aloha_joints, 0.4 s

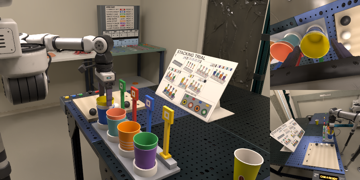R joints -93 98 78 139 76 92 137, 527 117 142, 0 0 -100, 7 100 0, 86. Torso joints 607. Base. Camera 214 -676 492, 47 81 -35, 87 -49 1
[-1.618, 1.712, 1.362, 2.422, 1.319, 1.604, 2.391, 0.78, 0.607, 0.000, 0.000, 0.000]

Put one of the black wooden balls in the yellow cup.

[-1.667, 1.742, 1.287, 2.381, 1.246, 1.641, 2.464, 0.78, 0.607, 0.000, 0.000, 0.000]
